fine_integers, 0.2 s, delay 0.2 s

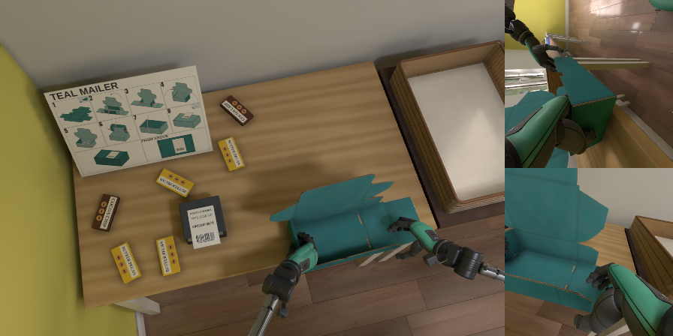R 509 17 852, -5 46 -88, 100 9 0, 62, tips 16 8 125, 21 86 126, 4 85 125, -13 86 122, -26 84 111. L 515 305 843, 69 17 -70, -11 98 13, 3, tips 15 -39 123, 19 -58 125, 4 -56 123, -12 -54 120, -27 -55 109. Base. Camera 252 442 2121, 37 -2 -93, -5 -100 0
50927,1738,85162,-18530,-20251,-4541,6214,1557,826,12461,2133,8572,12555,399,8509,12531,-1282,8648,12163,-2641,8373,11063,51532,30482,84300,-702,23604,2105,292,1467,-3886,12264,1904,-5759,12506,375,-5597,12316,-1247,-5372,12021,-2712,-5545,10946,0,0,0

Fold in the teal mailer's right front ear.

55381,2882,85214,-18184,-20521,-4481,6174,1538,807,12460,2093,8624,12565,397,8555,12522,-1283,8630,12162,-2741,8773,10963,51575,30560,83356,-686,23749,2133,0,2086,-7426,10198,1979,-3506,11494,447,-4849,11948,-1202,-5088,11915,-2716,-5539,10947,4,-2,-1
